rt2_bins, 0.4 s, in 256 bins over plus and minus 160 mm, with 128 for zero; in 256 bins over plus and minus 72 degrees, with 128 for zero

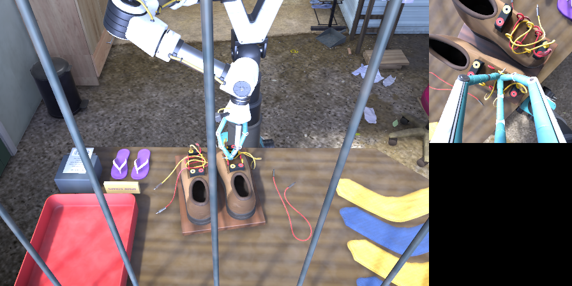R 482 -157 912, 18 -17 -97, -98 -2 -17, 1, tips 0 -8 198, 2 5 198, -7 4 199. Base. Camera 1298 -304 1835, -69 8 -72, 14 99 -2

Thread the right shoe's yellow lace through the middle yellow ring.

0 128 128 128 128 128 128 255 128 128 128 128 128 128 128 128 128 128 128 128
